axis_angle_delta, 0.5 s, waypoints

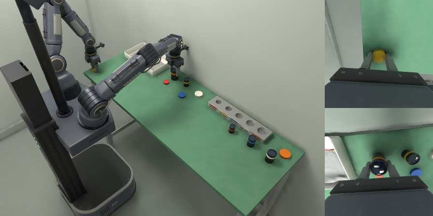R 644 -142 902, 0 -1 -100, 0 -100 1, 46. L 319 267 864, -1 0 -100, 0 -100 0, 38. Base. Camera -307 -1140 2002, 45 53 -72, 75 -66 -2

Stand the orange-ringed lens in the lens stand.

right position: -0.2 -0.1 4.3; rotation: 0.42 0.03 0.91 0.7; gripper: 3.6
left position: 0.0 0.0 1.9; rotation: 0.21 0.88 -0.42 0.2; gripper: 2.8
base: 0.0 0.0 0.0
